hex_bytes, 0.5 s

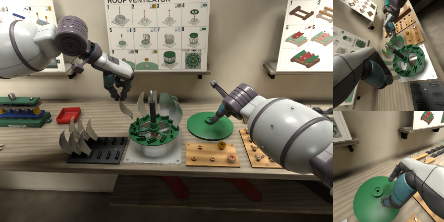R 206 506 724, -35 84 41, 75 0 66, 38, tips 21 18 153, 22 98 154, 8 54 93. L -175 372 672, -13 97 21, -94 -5 -34, 0, tips 22 -47 153, 26 -64 155, 9 -55 79. Base. Camera 574, -2 55 84, 100 3 0

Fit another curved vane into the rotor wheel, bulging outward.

800800800800800800ADA80080080080080080080080080081A7748488028577CAFEF800800800800800800800800800800800800
